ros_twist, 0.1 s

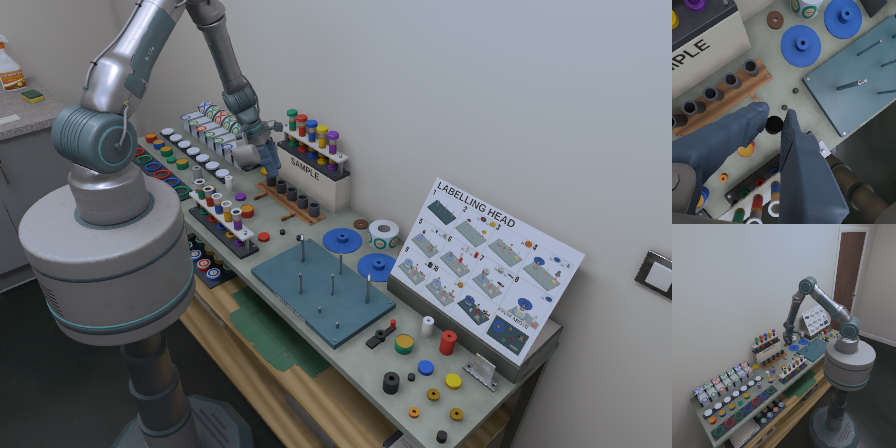R 535 59 1083, 20 -28 -94, -81 -58 0, 20. Base. Camera -286 -1028 1902, 57 56 -60, 71 -70 2

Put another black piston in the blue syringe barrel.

twist: {linear: {x: -0.235, y: 0.191, z: 0.003}, angular: {x: -0.56, y: -0.34, z: -0.77}}
gripper: {position: 0.018}
cmd_vel: {linear: {x: 0.000, y: 0.000}, angular: {z: 0.00}}
